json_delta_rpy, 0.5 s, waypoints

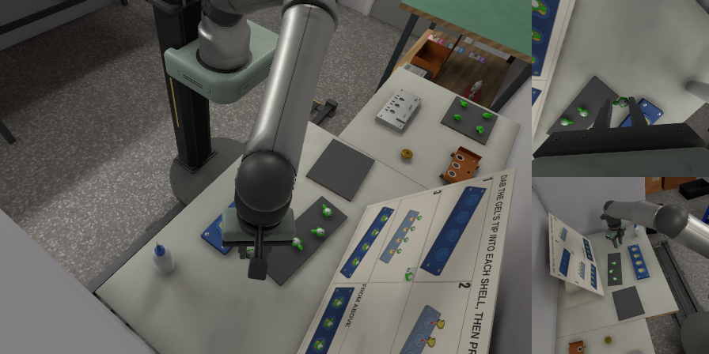R 486 -444 63, 1 0 -100, -77 -64 0, 29. Base. Camera 601 -662 636, -28 52 -81, 80 59 10

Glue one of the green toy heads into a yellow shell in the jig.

{"arm": {"position": {"x": -37.3, "y": 78.7, "z": 0.4}, "rotation": {"roll": 0.2, "pitch": 0.4, "yaw": 52.2}, "grip": 0.20}}
